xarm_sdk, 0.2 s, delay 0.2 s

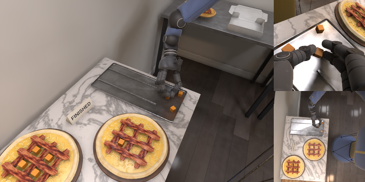R 578 -195 33, -42 64 -64, 65 71 28, 12, tips 0 -18 176, 15 15 177, -15 17 178. Base. Camera 381 441 702, 35 -60 -72, -82 -56 6
arm.set_servo_cartesian([578.3, -194.9, 33.5, 156.1, -45.4, 155.1])
arm.set_gripper_position(66)
arm.move_thumb(0.0, -18.3, 176.1)
arm.move_index(15.2, 14.8, 177.4)
arm.move_middle(-15.2, 17.4, 178.5)
base.move(0.0, 0.0, 0.0)

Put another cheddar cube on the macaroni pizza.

arm.set_servo_cartesian([578.5, -192.5, 52.4, 156.1, -45.5, 154.6])
arm.set_gripper_position(0)
arm.move_thumb(0.0, -13.0, 174.8)
arm.move_index(15.2, 12.6, 176.9)
arm.move_middle(-15.2, 11.0, 176.6)
